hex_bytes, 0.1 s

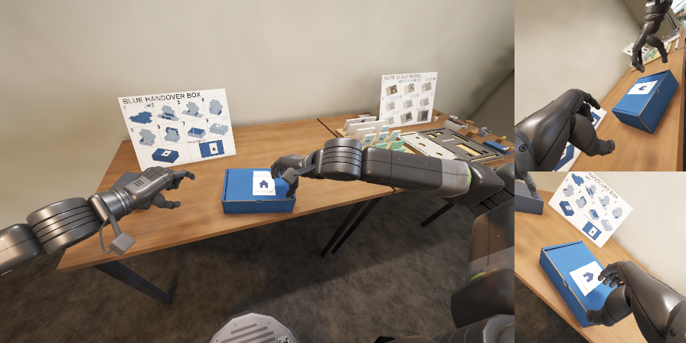R 84 391 353, -11 99 7, -45 -11 88, 60, tips 15 9 124, 21 85 125, 4 84 126, -13 85 122, -28 87 110. L -194 369 306, 31 82 49, -44 58 -69, 45, tips 15 -5 124, 15 -88 125, 6 -43 74, -10 -40 66, -21 -39 60. Base. Head -14 39. Camera 1332, 1 69 72, 100 -2 0

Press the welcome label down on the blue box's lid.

86D82D89A8158028835F58008008008008008008008008008008008008008008007F4804803800800800878800800800800800800800800800800800800800800800800800800800800
